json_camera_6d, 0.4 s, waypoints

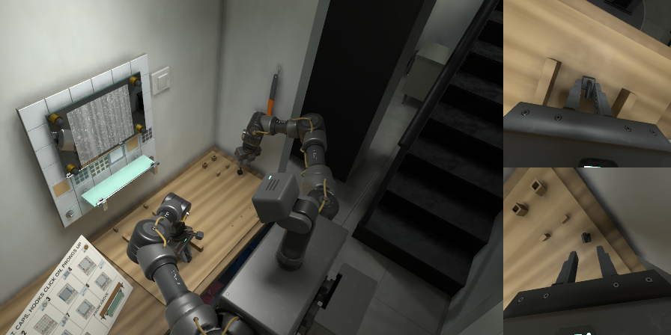R -36 -20 1746, -22 54 82, 88 -26 40, 36. L -253 346 1442, 12 78 61, -42 60 -68, 21. Base. Camera 1315, 12 -70 -70
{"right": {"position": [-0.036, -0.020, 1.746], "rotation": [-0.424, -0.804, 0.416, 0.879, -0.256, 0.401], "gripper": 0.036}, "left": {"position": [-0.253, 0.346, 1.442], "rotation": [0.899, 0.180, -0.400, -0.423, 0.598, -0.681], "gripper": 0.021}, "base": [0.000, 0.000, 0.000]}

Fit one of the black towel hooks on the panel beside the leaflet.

{"right": {"position": [-0.036, -0.020, 1.746], "rotation": [-0.424, -0.804, 0.416, 0.879, -0.256, 0.401], "gripper": 0.036}, "left": {"position": [-0.280, 0.283, 1.383], "rotation": [0.899, 0.271, -0.343, -0.436, 0.606, -0.665], "gripper": 0.011}, "base": [0.000, 0.000, 0.000]}
